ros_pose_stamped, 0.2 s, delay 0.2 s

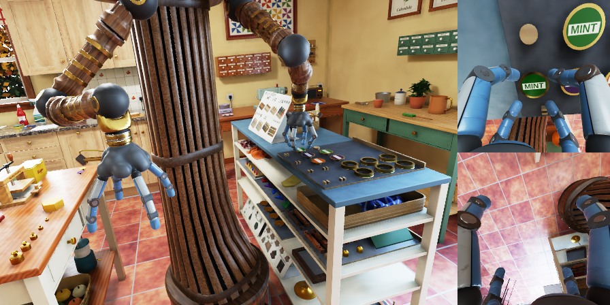R 376 -508 154, 0 0 -100, 0 100 0, 195, tips 0 -110 179, 109 0 179, 0 109 179, -109 0 179. L 269 428 51, 0 0 -100, 98 19 0, 78, tips 0 49 179, 48 0 179, 0 -49 179, -48 0 179. Base. Camera 1030 -733 505, -71 62 -33, 68 73 -9
right_pose: {position: {x: 0.3759, y: -0.5082, z: 0.1539}, orientation: {x: 0.000, y: -1.000, z: -0.001, w: 0.001}}
right_gripper: {position: 0.1954}
right_thumb: {thumb_x: 0.0000, thumb_y: -0.1096, thumb_z: 0.1789}
right_index: {index_x: 0.1094, index_y: 0.0000, index_z: 0.1790}
right_middle: {middle_x: 0.0000, middle_y: 0.1094, middle_z: 0.1790}
right_ring: {ring_x: -0.1094, ring_y: 0.0000, ring_z: 0.1790}
left_pose: {position: {x: 0.2686, y: 0.4278, z: 0.0512}, orientation: {x: -0.638, y: -0.770, z: 0.001, w: 0.001}}
left_gripper: {position: 0.0777}
left_thumb: {thumb_x: 0.0000, thumb_y: 0.0488, thumb_z: 0.1790}
left_index: {index_x: 0.0483, index_y: 0.0002, index_z: 0.1787}
left_middle: {middle_x: -0.0001, middle_y: -0.0486, middle_z: 0.1786}
left_ring: {ring_x: -0.0482, ring_y: -0.0004, ring_z: 0.1788}
base: {forward: 0.0000, left: 0.0000, turn_left: 0.000}

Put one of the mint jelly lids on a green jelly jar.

right_pose: {position: {x: 0.3759, y: -0.5080, z: 0.1541}, orientation: {x: 0.000, y: -1.000, z: 0.000, w: 0.001}}
left_pose: {position: {x: 0.2691, y: 0.4274, z: 0.0302}, orientation: {x: -0.638, y: -0.770, z: -0.001, w: 0.001}}
left_gripper: {position: 0.0776}
left_thumb: {thumb_x: 0.0000, thumb_y: 0.0491, thumb_z: 0.1790}
left_index: {index_x: 0.0482, index_y: 0.0002, index_z: 0.1786}
left_middle: {middle_x: -0.0001, middle_y: -0.0487, middle_z: 0.1786}
left_ring: {ring_x: -0.0474, ring_y: -0.0004, ring_z: 0.1787}
base: {forward: 0.0001, left: -0.0001, turn_left: 0.000}
